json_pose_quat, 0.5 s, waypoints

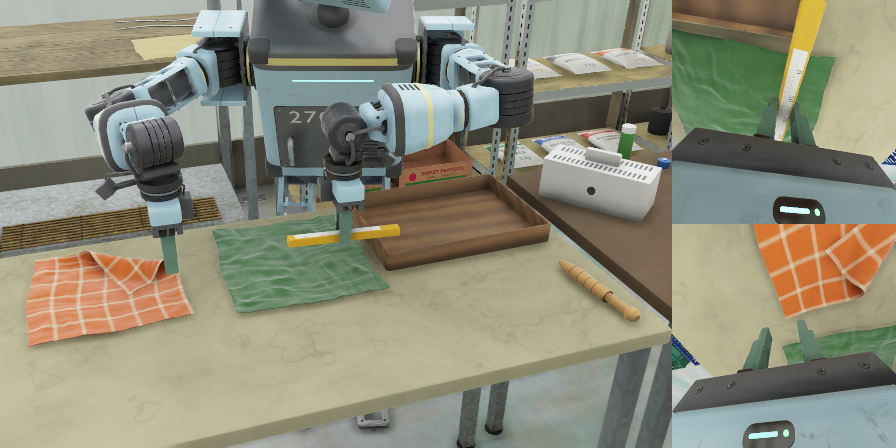R 640 -263 118, 1 0 -100, -96 -30 -1, 37. L 499 23 87, 0 0 -100, 97 23 0, 19. Base. Camera 1663 19 757, -87 -1 -49, -1 100 0
{"right": {"position": [0.640, -0.263, 0.118], "rotation": [0.004, -0.805, 0.593, -0.003], "gripper": 0.037}, "left": {"position": [0.499, 0.023, 0.087], "rotation": [0.002, 0.620, 0.785, 0.000], "gripper": 0.019}, "base": [0.000, 0.000, 0.000]}

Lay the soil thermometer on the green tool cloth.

{"right": {"position": [0.640, -0.263, 0.106]}, "left": {"position": [0.463, -0.034, 0.087], "rotation": [0.003, 0.598, 0.801, -0.002], "gripper": 0.009}}
